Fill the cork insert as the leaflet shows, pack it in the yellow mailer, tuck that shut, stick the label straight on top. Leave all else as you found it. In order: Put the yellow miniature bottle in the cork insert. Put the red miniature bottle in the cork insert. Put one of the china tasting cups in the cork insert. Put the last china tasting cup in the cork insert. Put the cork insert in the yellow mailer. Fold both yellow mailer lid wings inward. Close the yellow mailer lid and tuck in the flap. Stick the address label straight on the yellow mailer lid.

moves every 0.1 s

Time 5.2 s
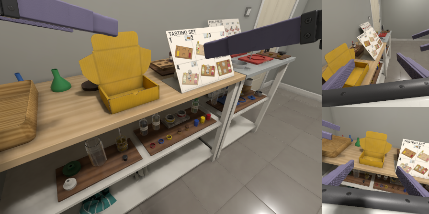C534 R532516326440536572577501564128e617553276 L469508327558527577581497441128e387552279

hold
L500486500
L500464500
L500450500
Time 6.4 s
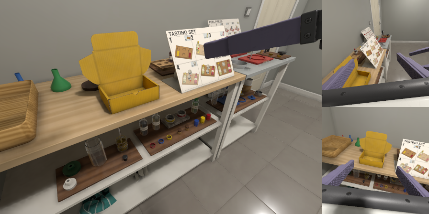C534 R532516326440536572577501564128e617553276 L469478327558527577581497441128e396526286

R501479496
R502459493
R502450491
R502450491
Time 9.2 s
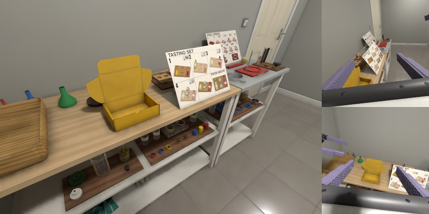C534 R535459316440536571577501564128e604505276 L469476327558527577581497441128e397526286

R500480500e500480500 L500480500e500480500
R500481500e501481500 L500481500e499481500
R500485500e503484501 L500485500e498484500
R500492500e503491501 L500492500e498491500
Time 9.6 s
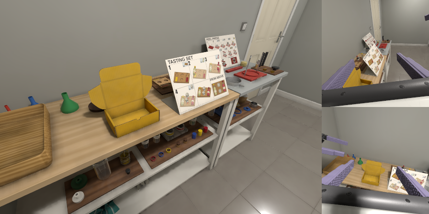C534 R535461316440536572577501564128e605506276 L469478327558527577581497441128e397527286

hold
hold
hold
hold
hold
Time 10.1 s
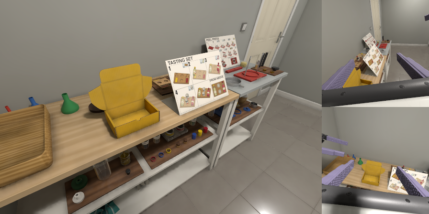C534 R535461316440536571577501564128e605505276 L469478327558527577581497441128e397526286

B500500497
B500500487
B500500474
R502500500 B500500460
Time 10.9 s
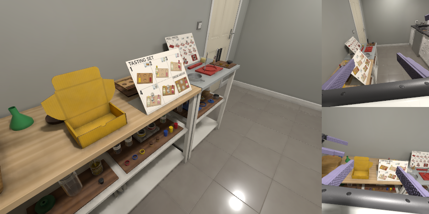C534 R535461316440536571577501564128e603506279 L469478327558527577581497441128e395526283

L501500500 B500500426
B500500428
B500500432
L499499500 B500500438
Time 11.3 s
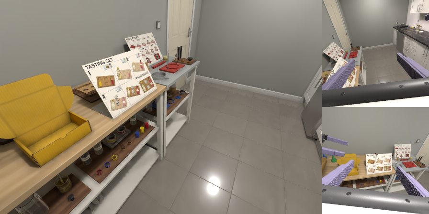C534 R535461316440535571577501564128e604506279 L469478327558527577581497441128e395526284

B500500447
B500500459
B500500472
R498499501 L498500500 B500500486
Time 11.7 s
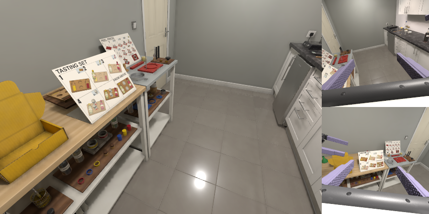C534 R535461316440535571577501564128e605506277 L469478327558527577581497441128e396526285

L498500499 B502500496
R498500500 B506500500
B512500500
L500501502 B518500500
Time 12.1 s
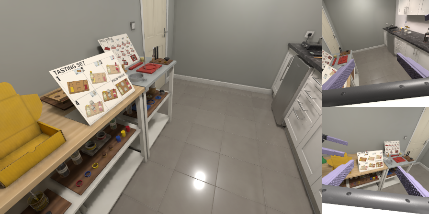C534 R535461316440535572577501564128e605505276 L469478326558527577581497441128e397526285

B524500500
B529500499
B534500499
B540500499
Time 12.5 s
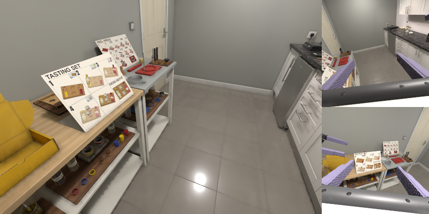C534 R535461316440535572577501564128e605505274 L469478327558527577581497441128e396526284

B545500499
B549500499
B553500499
B557500499
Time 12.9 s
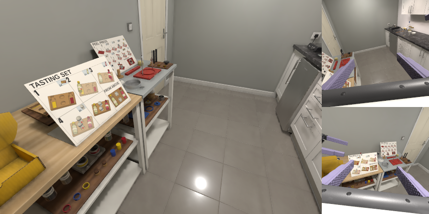C534 R535461316440536572577501564128e605505273 L469478327558527577581497441128e396526283

B561500499
B564500499
B567500499
B569500499
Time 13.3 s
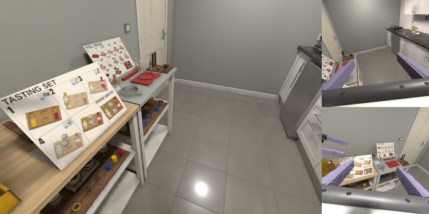C534 R535461316440536572577501564128e605505273 L469478327558527577581497441128e396526282

B571500498
B572500498
B573500499
B574500499
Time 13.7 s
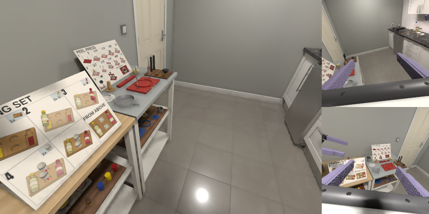C534 R535461316440536572577501564128e605505272 L469478327558527577581497441128e396526282

B574499499
B573499499
B572500499
B570500498
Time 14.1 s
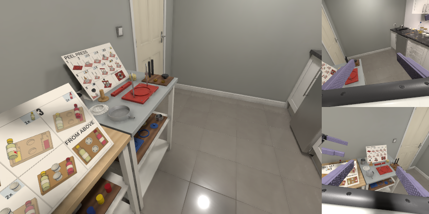C534 R535461316440536571577501564128e605505272 L469478327558527577581497441128e396526282

B568500498
B566500499
B563500499
B560500499
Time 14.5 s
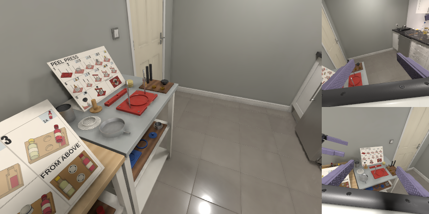C534 R535461316440536571577501564128e605505273 L469478327558527577581497441128e396526282

B556500499
B552500499
B548500499
B543500499
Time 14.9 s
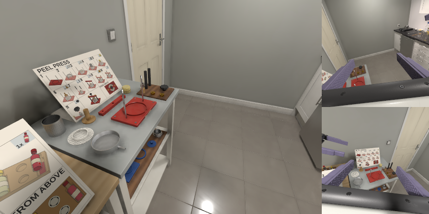C534 R535461316440536571577501564128e605505274 L469478327558527577581497441128e396526283

B538500499
B533500500
B528500500
B522500500
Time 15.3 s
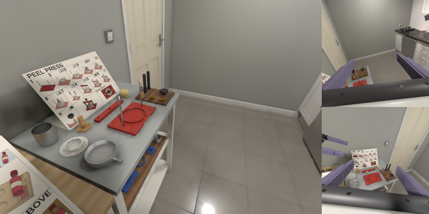C534 R535461316440536571577501564128e605505275 L469478327558527577581497441128e397526284

B516500499
B510500500
hold
B500500502
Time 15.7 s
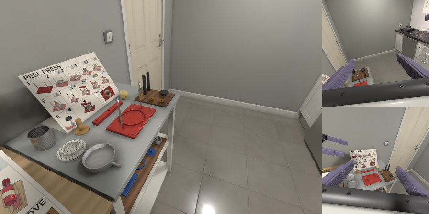C534 R535461316440536571577501564128e605505276 L469478327558527577581497441128e397526286

B500500507
B500500513
B500500519
B500500525
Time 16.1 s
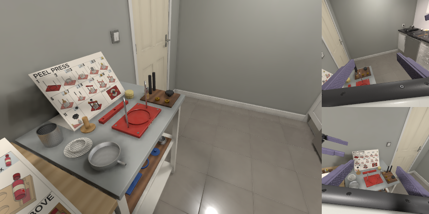C534 R535461316440536571577501564128e605505275 L469478327558527577581497441128e397526287

R499500500 B501500531
B501500536
L499500501 B500500541
L499500500 B500500546
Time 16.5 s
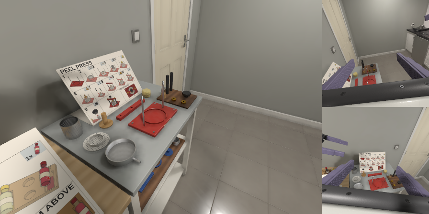C534 R535461316440536571577501564128e606505274 L469478327558527577581497441128e398526288

B500500551
B500500556
B500500560
B500500564
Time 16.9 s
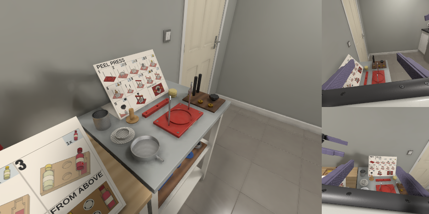C534 R534461316440536571577501564128e606505274 L468478327558527577581497441128e398526288

B500500568
R499500500 L499500500 B500500571
B500500574
B500500577
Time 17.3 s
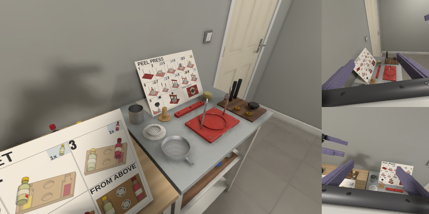C534 R534461316440536571577501564128e607505273 L468478327558527577581497441128e399526289

B500500579
B500500581
B500500583
B500500584
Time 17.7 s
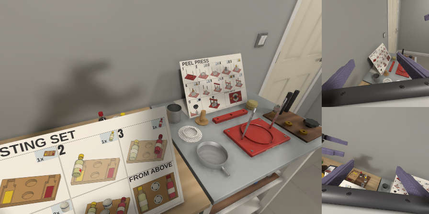C534 R534461316440536571577501564128e607505273 L468478327558527577581497441128e399526289

B500500585
B500500586
B500500586
B500500585
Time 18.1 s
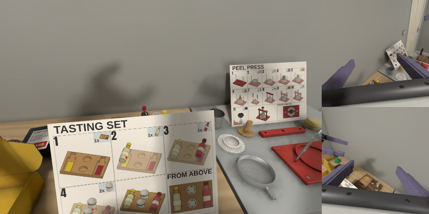C534 R534461316440536571577501564128e605505276 L468478327558527577581497441128e396526286

B500500584
B500500583
B500500582
B500500580
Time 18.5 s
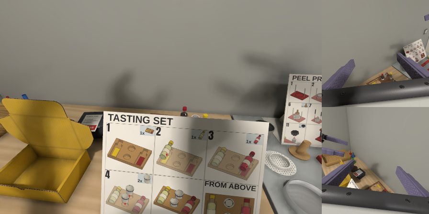C534 R534461316440536571577501564128e607505273 L468478327558527577581497441128e399526289

B500500577
B500500574
B500500572
B500500569
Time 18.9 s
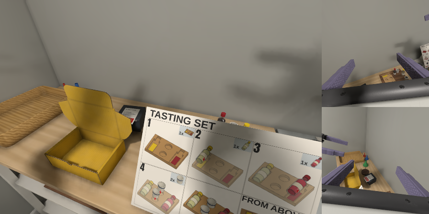C534 R534461316440536571577501564128e606505274 L468478327558527577581497441128e398526288

B500500565
B500500560
B500500556
L501500500 B500500552
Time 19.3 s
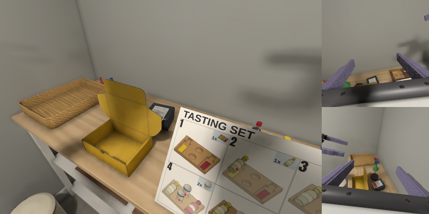C534 R534461316440536571577501564128e606505274 L468478327558527577581497441128e398526288

B500500547
B500500542
R501500499 B500500537
B500500532
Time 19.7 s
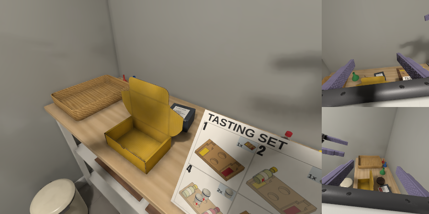C534 R534461316440536571577501564128e606505275 L468478327558527577581497441128e397526287

L501500500 B500500526
B500500520
R501500500 B500500515
L501500500 B500500509
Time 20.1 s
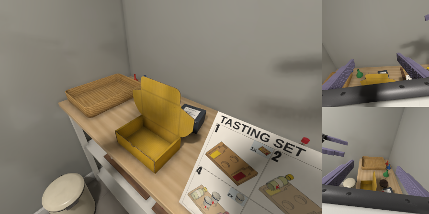C534 R535461316440536571577501564128e605505276 L469478327558527577581497441128e397526286

hold
hold
hold
R500501501
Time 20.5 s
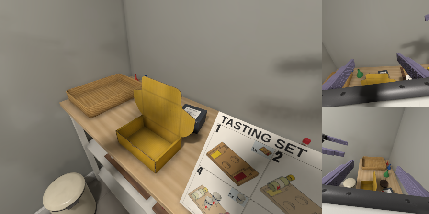C534 R535461316440536571577501564128e605505276 L469478327558527577581497441128e396526286

R500503504498502500500
R500507508496505501500
R500512513493508502500e501498498
R501518520491511503500e503498496
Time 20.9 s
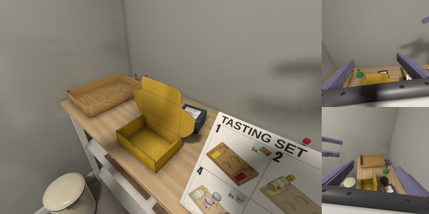C534 R535465320446540574582507557128e605505276 L469478327558527577581497441128e397526286

R503522525489514504500e503498496
R506528528487517505500e501497497
R510532531487521505500e502497496
R515537533487524506500e503497495
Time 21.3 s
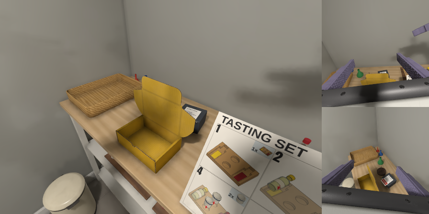C534 R538478333464551578593522529128e606504275 L469478327558527577581497441128e397526286

R520540534487526507500e503497495
R526543534488528507500e503497495
R531545533489530507500e503497495
R536546530491531507500e504498495
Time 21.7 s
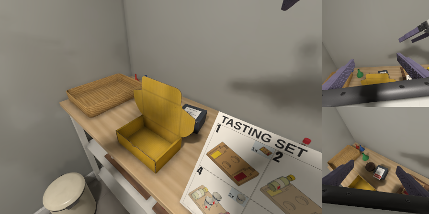C534 R550497348492563577593534482128e607503272 L469478327558527577581497441128e397526286

R541545526493531507500e504498495
R544544522494531506500e504498494
R546542517496530506500e504498494
R547539513498529505500e505499494
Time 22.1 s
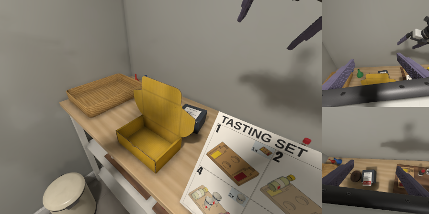C534 R566514357517569570574538445128e609502270 L469478327558527577581497441128e397526286

R545535509500526503500e504499495
R542531505501523502500e504500496
R538527502501520502500e503500497
R532522501501517502500e502499497
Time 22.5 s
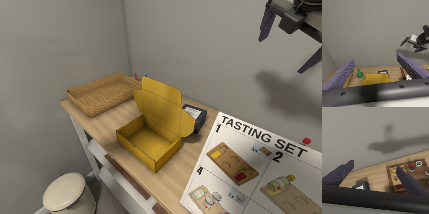C534 R587529360539570560546542421128e611502268 L469478327558527577581497441128e396526286

R525517500501514501500e501499498
R518511499501510500500e501499498
R511506499500505500500
R504502499500502500500
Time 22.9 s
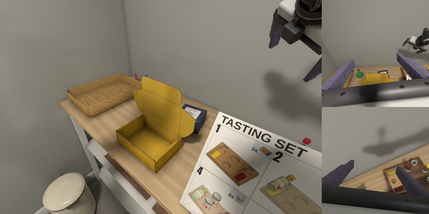C534 R594533359546570555535543417128e612502267 L469478327558527577581497441128e397526286

R501501499
hold
hold
R508521490495507499460
R515543480491514498460
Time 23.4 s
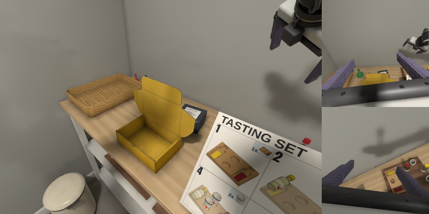C534 R595537358548571551532540414128e612503268 L469478327558527577581497441128e397526286

R518551477489517497460
R519550476489517497500e496509511
R518549475489517497460
R517549475490517496460
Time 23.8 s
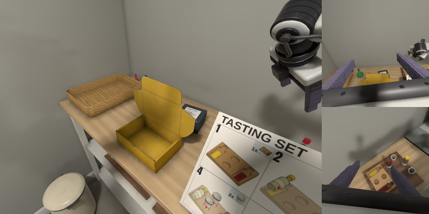C534 R603559347562574526510525404088e610508273 L469478327558527577581497441128e397526286

R518548475490517496470
R518548475490517496500
R517548475490517496500
R516547475490517495500
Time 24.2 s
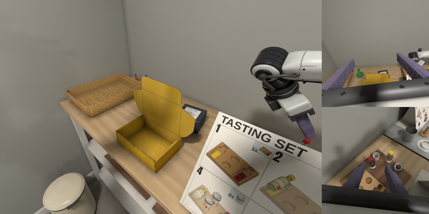C534 R611580336570572498486511402058e608516279 L469478327558527577581497441128e397526286

R517546476490517495500
R519545477491515495500e494524512
R525541479494510496500e502518503
R527533483498505498500e511515495
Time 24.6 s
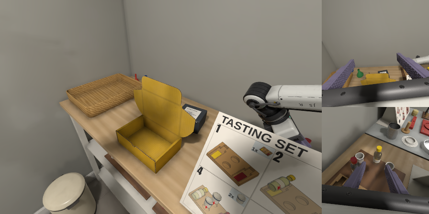C534 R620599326572564473465500406058e607527284 L469478327558527577581497441128e397526286

R518518490
R507506497
hold
hold
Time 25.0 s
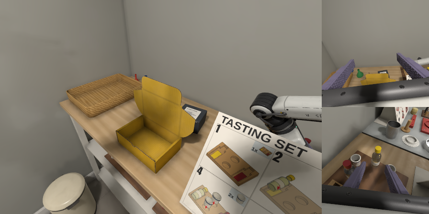C534 R625604324571564472464500407058e609529283 L469478327558527577581497441128e397526286

hold
hold
R510507495
R521514490
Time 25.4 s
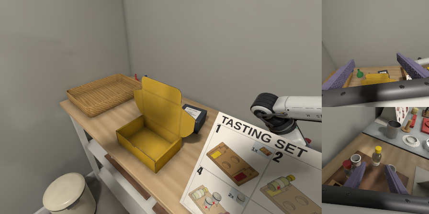C534 R626605323571564472464500407058e611529282 L469478327558527577581497441128e397526286

R526513489
R523508491
R513503495
R504501498
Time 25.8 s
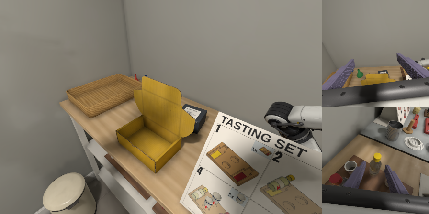C534 R635609319571564472464500407058e615531278 L469478327558527577581497441128e396526286

hold
R500500500499500500494
hold
R500500500500500500500
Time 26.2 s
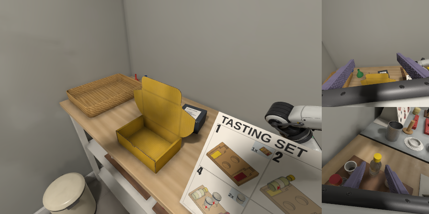C534 R635609319571564472464499407058e615531278 L469478327558527577581497441128e396526286

hold
R500499500500500500494
hold
R500500501500500500494
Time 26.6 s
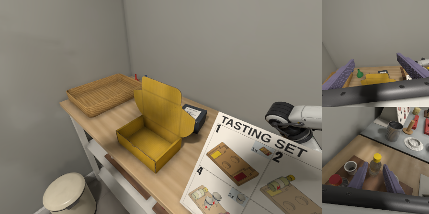C534 R635609319571564472464499407046e616531278 L469478327558527577581497441128e397526286

hold
R500500500500500500494
hold
R500500500500500500494
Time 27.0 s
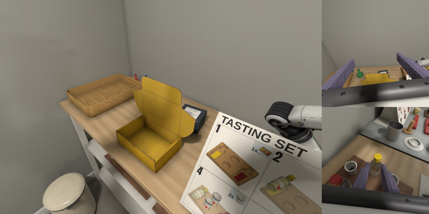C534 R635609319571564472464499407034e615531278 L469478327558527577581497441128e396526286

hold
hold
hold
R500483500500500500494
R498465499501500501500
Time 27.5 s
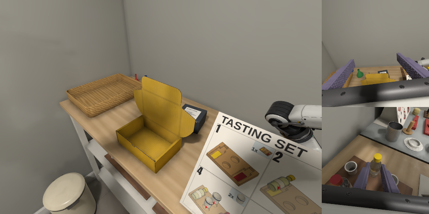C534 R635607319572564472464499407032e616530277 L469478327558527577581497441128e396526286

R487458496505501506500
R475462493510502510500
R464468493514502516500e517483471
R459474495516503520500e518488469
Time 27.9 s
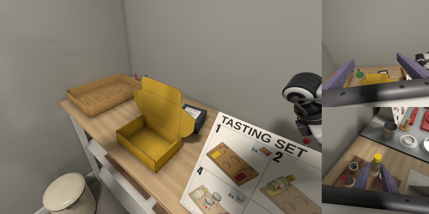C534 R626590317560578481462507408032e623522267 L469478327558527577581497441128e396526286

R461481502518504523500e518497470
R466487511518504525500e517505472
R473493520518504527500e515509474
R479497526518505527500
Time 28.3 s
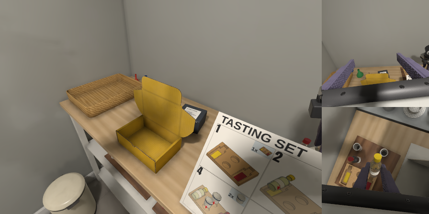C534 R612584320532595500455515412032e630523254 L469478327558527577581497441128e397526286

R484501532517505528500
R488505537516504528500
R495508543515504528500
R502512547514505527500
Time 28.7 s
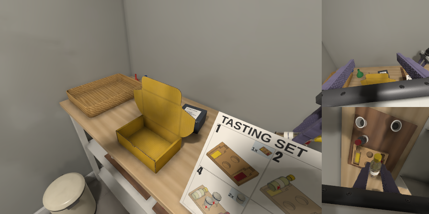C534 R605585337487596524441512420032e634529248 L469478327558527577581497441128e397526286

R509516549512504524500
R514518548510503521500
R516519547509503518500
R517519543508503516500
